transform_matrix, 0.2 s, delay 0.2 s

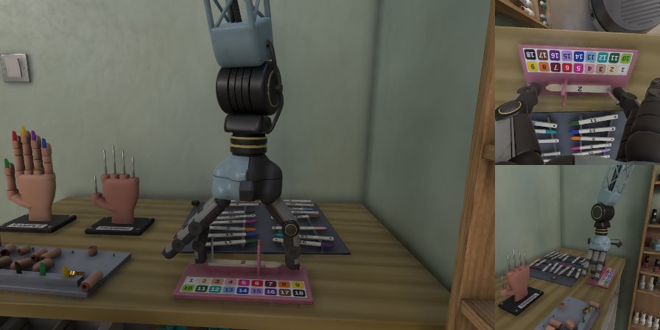R 336 -482 41, 0 2 -100, 26 97 2, 135, tips 0 -80 177, 30 125 157, 0 79 178, -30 125 157. Base. Camera -134 -397 284, 97 -18 -18, -18 -98 0
matrix: -0.966 0.259 0.000 0.336 0.259 0.966 0.018 -0.482 0.004 0.018 -1.000 0.041; gripper: 0.135; thumb: 0.000 -0.080 0.177; index: 0.030 0.125 0.157; middle: 0.000 0.079 0.178; ring: -0.030 0.125 0.157
base: 0.000 0.000 0.000

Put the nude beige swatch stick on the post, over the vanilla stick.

matrix: -0.966 0.259 0.000 0.346 0.259 0.966 0.018 -0.488 0.004 0.018 -1.000 0.049; gripper: 0.133; thumb: 0.000 -0.078 0.176; middle: 0.000 0.076 0.179
